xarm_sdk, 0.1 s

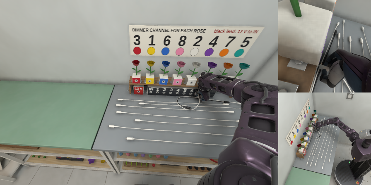R 444 -605 21, 51 7 -86, -59 -70 -41, 1, tips 12 29 90, 16 47 91, 5 38 52, -9 36 46, -19 36 42. Base. Camera 123 -35 544, 67 -29 -68, -39 -92 0
arm.set_servo_cartesian([444.4, -604.7, 21.0, -154.6, -18.2, -48.3])
arm.set_gripper_position(6)
arm.move_thumb(12.5, 29.5, 89.6)
arm.move_index(15.7, 47.5, 91.1)
arm.move_middle(5.4, 37.8, 51.9)
arm.move_ring(-8.9, 36.2, 46.3)
arm.move_little(-19.1, 35.5, 42.2)
base.move(0.0, 0.0, 0.0)

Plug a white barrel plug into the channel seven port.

arm.set_servo_cartesian([451.7, -606.3, 20.6, -154.5, -18.3, -48.1])
arm.set_gripper_position(4)
arm.move_thumb(19.5, 50.9, 76.1)
arm.move_index(20.6, 27.0, 75.6)
arm.move_middle(5.4, 37.8, 52.9)
arm.move_ring(-8.6, 36.1, 46.8)
arm.move_little(-18.1, 35.1, 42.7)
base.move(0.1, -0.2, 0.0)
